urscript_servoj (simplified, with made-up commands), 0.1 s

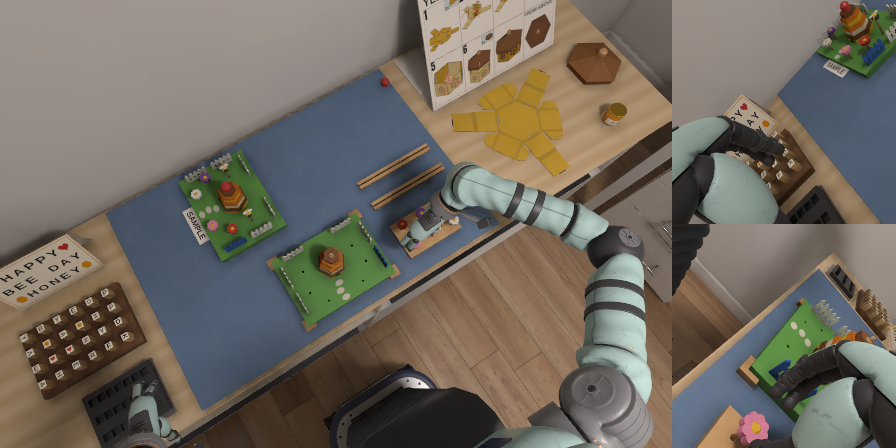R joints 48 65 -43 95 129 -82 -39, 468 -240 83, 0 0 -100, -1 100 0, 34, tips 13 16 104, 20 63 106, 6 63 105. L joints 17 122 -12 130 97 -49 65, 418 353 251, 0 0 -100, -100 0 0, 81, tips 13 10 103, 18 -89 104, 3 -89 105. Torso joints 243. Base. Camera 304 80 1098, 27 -17 -95, -52 -85 0
right: servoj([0.8302, 1.1279, -0.7497, 1.6535, 2.2561, -1.4241, -0.6818])
right: rq_move(148)
right: set_thumb([0.013, 0.016, 0.104])
right: set_index([0.020, 0.063, 0.106])
right: set_middle([0.006, 0.063, 0.105])
left: servoj([0.2987, 2.1342, -0.2046, 2.2644, 1.6996, -0.8507, 1.1357])
left: rq_move(0)
left: set_thumb([0.013, 0.010, 0.103])
left: set_index([0.018, -0.089, 0.104])
left: set_middle([0.003, -0.089, 0.105])
set_torso([0.243])
set_base([0.000, 0.000, 0.0000])

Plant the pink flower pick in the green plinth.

right: servoj([0.8263, 1.1247, -0.7510, 1.6539, 2.2457, -1.4144, -0.6774])
right: rq_move(146)
right: set_thumb([0.013, 0.017, 0.104])
right: set_index([0.020, 0.062, 0.106])
right: set_middle([0.005, 0.063, 0.105])
